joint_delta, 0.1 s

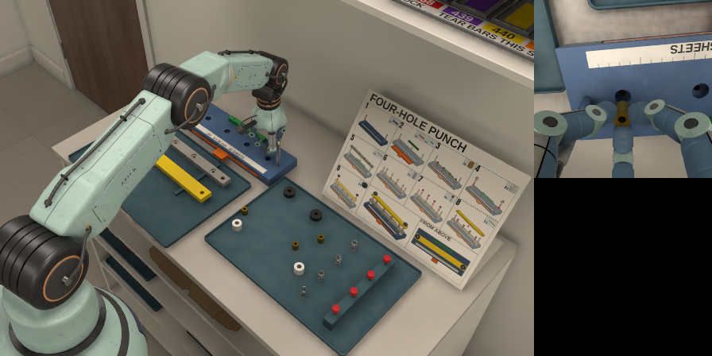R joints -12 66 49 -2 61 -43, 664 143 70, 0 -1 -100, 56 83 0, 10, tips 0 -14 146, 11 7 146, -10 6 145. Torso joints 319. Base. Camera -127 -638 1125, 49 49 -73, 70 -71 0

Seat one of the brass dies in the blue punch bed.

R497508508493484507490t499510495i491491494m506496497
